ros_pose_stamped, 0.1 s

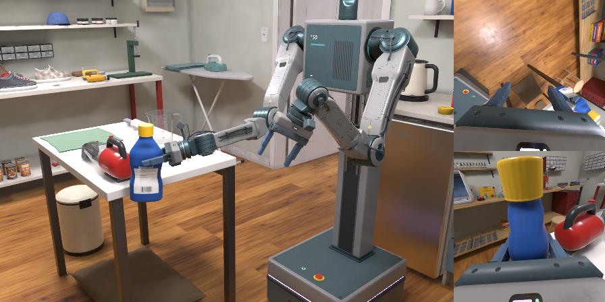R 884 -171 916, 87 -45 -20, -46 -89 0, 66. L 683 240 990, 34 -33 -88, 74 -48 46, 78. Camera 1521 1070 1389, -59 -74 -31, -78 63 -1
right_pose: {position: {x: 0.8840, y: -0.1712, z: 0.9162}, orientation: {x: 0.751, y: -0.185, z: 0.615, w: 0.150}}
right_gripper: {position: 0.0655}
left_pose: {position: {x: 0.6828, y: 0.2397, z: 0.9896}, orientation: {x: 0.857, y: 0.455, z: 0.074, w: 0.231}}
left_gripper: {position: 0.0780}

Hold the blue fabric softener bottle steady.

right_pose: {position: {x: 0.8820, y: -0.1552, z: 0.8723}, orientation: {x: 0.760, y: -0.098, z: 0.637, w: 0.088}}
right_gripper: {position: 0.0555}
left_pose: {position: {x: 0.7105, y: 0.1911, z: 0.9849}, orientation: {x: 0.897, y: 0.382, z: 0.073, w: 0.208}}
